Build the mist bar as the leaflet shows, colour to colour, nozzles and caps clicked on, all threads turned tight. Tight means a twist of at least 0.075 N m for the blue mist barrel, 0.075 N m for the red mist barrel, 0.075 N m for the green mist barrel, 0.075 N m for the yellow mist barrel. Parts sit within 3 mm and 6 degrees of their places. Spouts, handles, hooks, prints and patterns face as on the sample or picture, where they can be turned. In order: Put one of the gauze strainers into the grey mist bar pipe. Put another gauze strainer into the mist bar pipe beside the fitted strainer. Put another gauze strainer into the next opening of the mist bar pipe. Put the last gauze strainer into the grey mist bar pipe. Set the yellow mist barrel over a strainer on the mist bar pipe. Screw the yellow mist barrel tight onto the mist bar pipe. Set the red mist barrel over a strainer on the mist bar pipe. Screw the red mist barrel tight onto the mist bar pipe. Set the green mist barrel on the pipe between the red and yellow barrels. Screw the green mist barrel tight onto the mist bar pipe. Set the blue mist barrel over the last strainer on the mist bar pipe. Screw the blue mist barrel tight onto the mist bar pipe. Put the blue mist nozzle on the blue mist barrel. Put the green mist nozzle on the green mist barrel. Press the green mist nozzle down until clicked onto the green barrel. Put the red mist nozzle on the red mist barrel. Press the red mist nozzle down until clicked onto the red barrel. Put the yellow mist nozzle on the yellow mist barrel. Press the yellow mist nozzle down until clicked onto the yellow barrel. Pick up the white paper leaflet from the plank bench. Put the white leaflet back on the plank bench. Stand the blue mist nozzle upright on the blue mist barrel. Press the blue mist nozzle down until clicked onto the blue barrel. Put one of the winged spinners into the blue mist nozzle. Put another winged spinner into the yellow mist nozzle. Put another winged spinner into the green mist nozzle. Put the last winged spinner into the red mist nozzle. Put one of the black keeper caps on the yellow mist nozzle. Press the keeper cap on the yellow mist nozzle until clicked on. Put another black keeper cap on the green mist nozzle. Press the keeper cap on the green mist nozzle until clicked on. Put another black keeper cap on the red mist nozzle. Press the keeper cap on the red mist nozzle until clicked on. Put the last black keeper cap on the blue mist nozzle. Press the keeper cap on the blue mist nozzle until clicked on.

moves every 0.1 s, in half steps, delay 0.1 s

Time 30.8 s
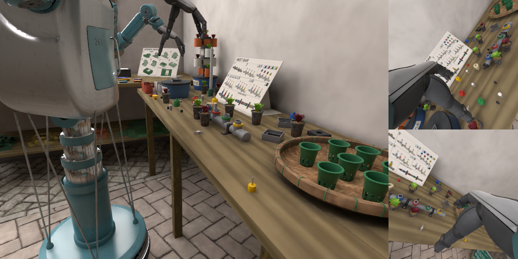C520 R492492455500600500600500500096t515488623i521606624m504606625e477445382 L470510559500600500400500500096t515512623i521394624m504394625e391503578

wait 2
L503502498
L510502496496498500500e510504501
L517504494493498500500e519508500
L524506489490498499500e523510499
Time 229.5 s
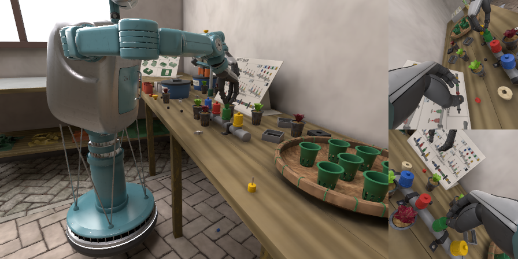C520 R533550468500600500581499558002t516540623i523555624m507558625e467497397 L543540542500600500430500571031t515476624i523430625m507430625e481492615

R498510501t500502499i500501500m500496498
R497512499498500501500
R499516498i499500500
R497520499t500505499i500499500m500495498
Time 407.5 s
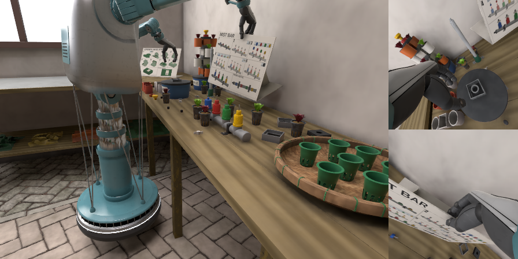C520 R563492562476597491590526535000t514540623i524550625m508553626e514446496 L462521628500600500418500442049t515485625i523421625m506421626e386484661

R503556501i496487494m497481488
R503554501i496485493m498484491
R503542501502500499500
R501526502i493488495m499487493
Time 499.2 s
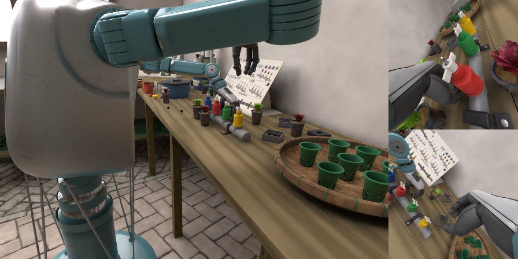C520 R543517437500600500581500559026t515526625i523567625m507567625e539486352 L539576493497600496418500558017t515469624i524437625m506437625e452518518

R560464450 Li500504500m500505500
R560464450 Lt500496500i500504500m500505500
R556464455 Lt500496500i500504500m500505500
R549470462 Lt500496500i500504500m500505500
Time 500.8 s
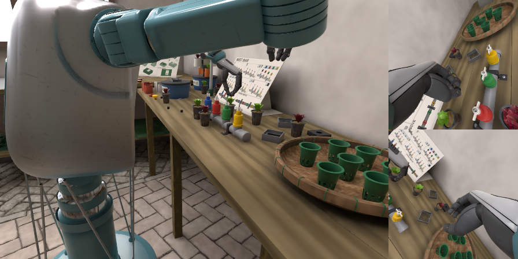C520 R560506423500600500581500559026t515526625i523567625m507567625e535486341 L539542485499600495403500525001t516461624i524442626m506450624e450496524

L504472412500470500500
L504494405500470500500t501486494i498512495m500501499e538468452
L504508402500470500500
L505510404500468500500
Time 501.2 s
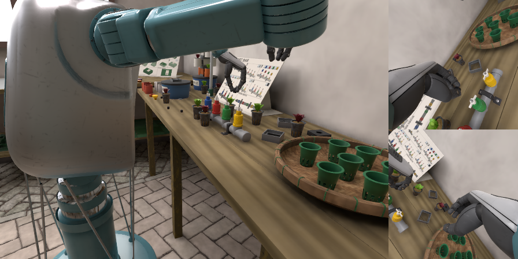C520 R560506423500600500581500559026t515526625i523567625m507567625e535486341 L539538468500600495400500506001t516461624i524442626m506449624e455490517

L505500404499468498500
L505488414499472498500
L502498447498482501500
L500514481
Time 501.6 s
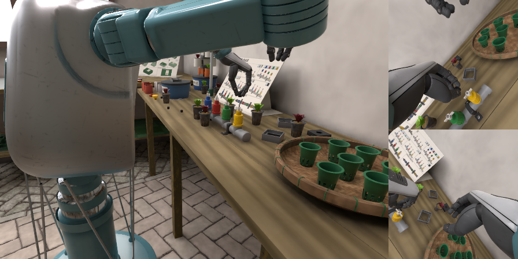C520 R560506423500600500581500559026t515526625i523567625m507567625e535486341 L540538448501600495401500484001t515461624i525442626m506449624e465487501

L500516500500500500500
hold
hold
Lt501486495i497512495m500501500
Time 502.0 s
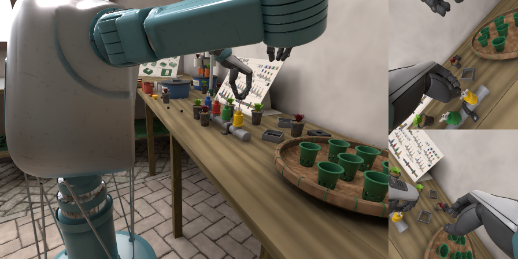C520 R560506423500600500581500559026t515526625i523567625m507567625e535486341 L540540448501600495401500484001t515461624i525442626m506449624e465488501

L501502502
L499516503e500518504
L499528503e500534507
L499524503e500532504
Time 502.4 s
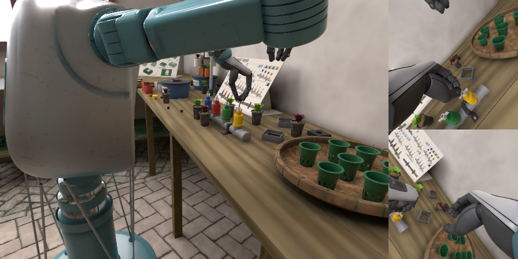C520 R560507423500600500581500559026t515526625i523567625m507567625e535486341 L540543448501600495401500484001t515461624i525443625m506448624e465490501

L501514502500502500500e498524504
L500508500500514500500
L501508502500528500500
L501506502500536500500
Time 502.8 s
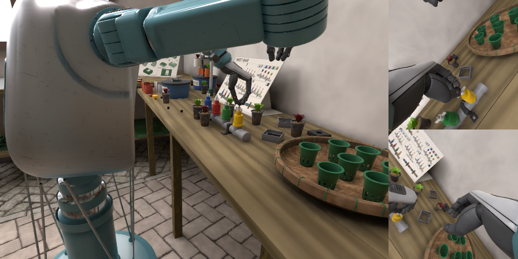C520 R560506423500600500581500559026t515526625i523567625m507567625e535486341 L540546449500600495400500494001t515461624i525443625m506448624e465496503

L501504502499536498500
L501502502499522498500
hold
hold
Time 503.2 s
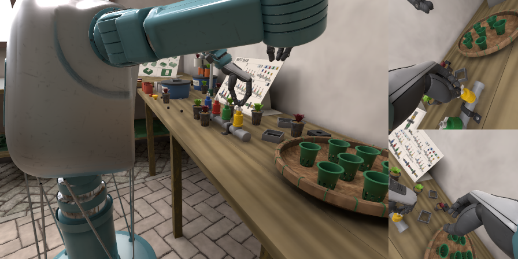C520 R560506423500600500581500559026t515526625i523567625m507567625e535486341 L540546449500600495401501511001t515461624i525443625m506448624e463498506

L500502500t502489497i497509497m500501500
L500504500501500502500t501496499i499503499
Lt500501500i500499500m500499500
Li500499500m500498500
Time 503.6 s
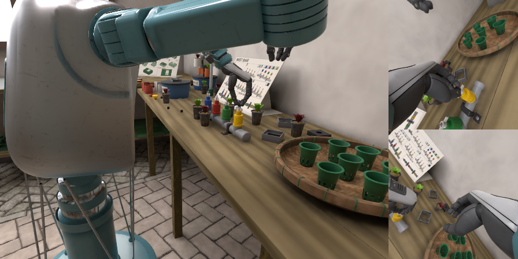C520 R560506423500600500581500559026t515526625i523567625m507567625e535486341 L540546449500600495401500511003t515463624i525441626m506449624e464498505

Lt499501499i500499499m500497500
L500500500t500502500i500498500m500496501
L501488497505500504500t500506500i500495500m500491501
L505476497511500510500i499495500m500489501
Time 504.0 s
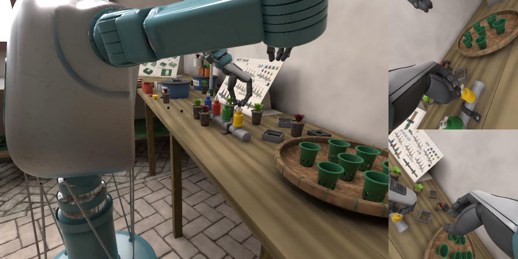C520 R560507423500600500581500559026t515526625i523567625m507567625e535486341 L540546449498600496401499511010t515466624i525438626m506444624e464497504

L526482496511500517500i499498500
L543494494506500520500m501497501
L532500494501500513500i500501500
L511500498
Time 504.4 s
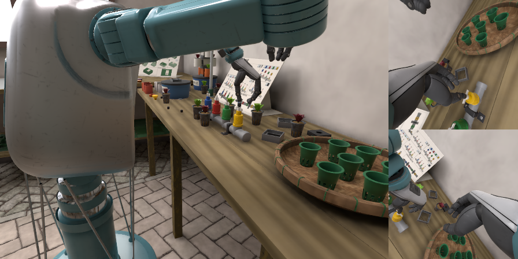C520 R560507423500600500581500559026t515526625i523567625m507567625e535486341 L546543448486599501402486511018t515469624i524436626m507436625e469494492

L501500502500500500500
hold
hold
L500504500
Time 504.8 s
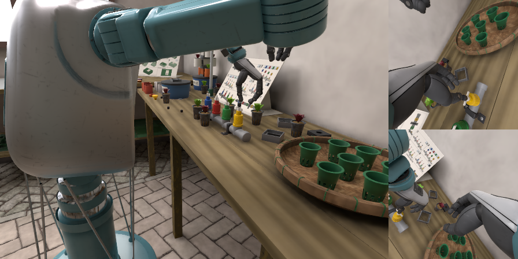C520 R560506423500600500581500559026t515526625i523567625m507567625e535486341 L546543448486599501402486511018t515470624i524436625m507436626e469494492

L498508501
L498516501
L498522501
L497532502
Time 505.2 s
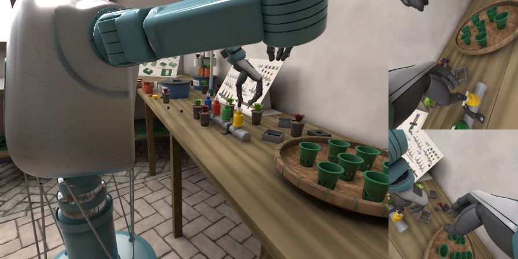C520 R560506423500600500581500559026t515526625i523567625m507567625e535486341 L546544448487599501402487511018t515470624i524436625m507436626e469495492

L498538504t500500501
L498538504
Lt500502502
Lt501502502
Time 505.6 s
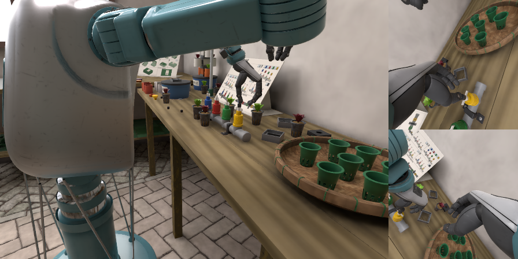C520 R559506423501600500581500559026t515526625i523567625m507567625e535486341 L546545448486599501402486511016t515468623i524436625m507436626e469496492

Lt501503502
L499534503t501507502i500497500m500497500
L501518502t501509502m500496500e499500506
L503496501t501510502
L503480501
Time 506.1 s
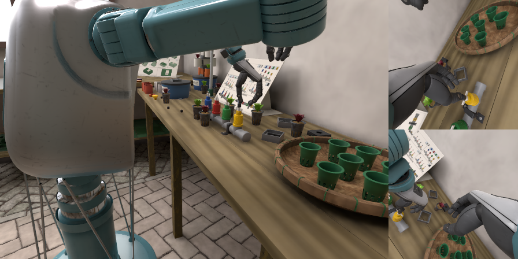C520 R560507423500600500581500559026t515526625i523567625m507567625e535486341 L546545448485599501402485511020t515469624i524434625m507434626e469495492

L498466504t500506500
L482462523501494497500t500499499
L467466545501488497500t500497499
L452478566501484497500t500497499e463478580
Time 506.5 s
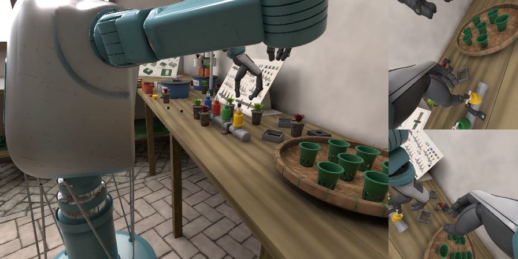C520 R560506423500600500581500559026t515526625i523567625m507567625e535486341 L544538451487599501401487508028t516477625i524433626m507433626e467491498

L442490577501482497500e453484589
L438500582501482497500e445492589
L439504584501482497500
L439508584501482497500
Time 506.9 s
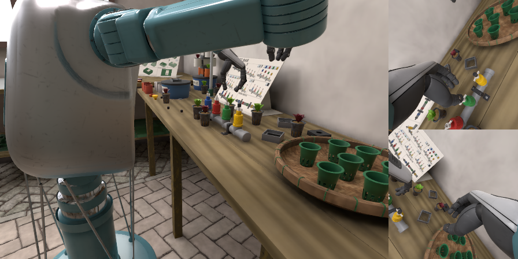C520 R560506423500600500581500559026t515526625i523567625m507567625e535486341 L532536468490599500401490495026t516474624i524433626m507433626e455488517

L438512582501482497500
L438514582501482497500
L438516582502482499500e428502558
L439520579502482499500e426504552
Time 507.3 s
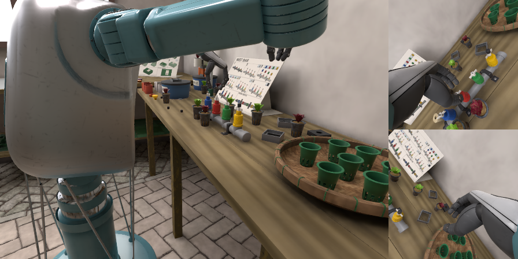C520 R560506423500600500581500559026t515526625i523567625m507567625e535486341 L518538486493600499402493482026t516474624i524433626m507433626e440490532

L439522579501482497500e423508547
L440526581501482497500
L442528580501482497500
L441532578502482499500
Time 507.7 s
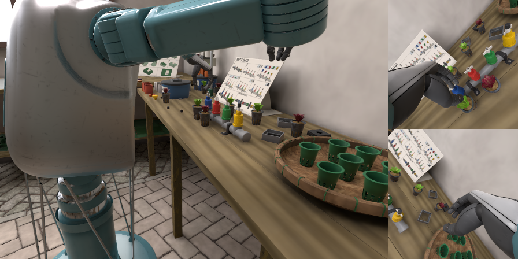C520 R560506423500600500581500559026t515526625i523567625m507567625e535486341 L505543503496600499405496468026t516474624i524433626m507433626e423493541

L441534578502482499500
L442538577501482497500
L445544573501482497500e421518514
L446548572502482496500e427514508
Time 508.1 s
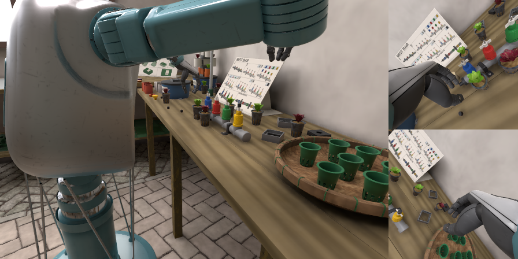C520 R560506423500600500581500559026t515526625i523567625m507567625e535486341 L493551520498600499410498456026t516474624i524433626m507433626e405498546

L452550566502484496500
L469544541501490497500
L490532514
L500516500
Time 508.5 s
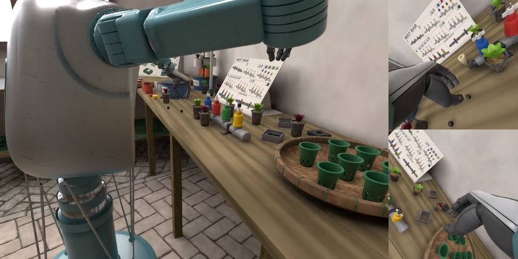C520 R560506423500600500581500559026t515526625i523567625m507567625e535486341 L484561531501600500415500448026t516474624i524433626m507433626e396501546

hold
L500500500
hold
L500502500
L500514500
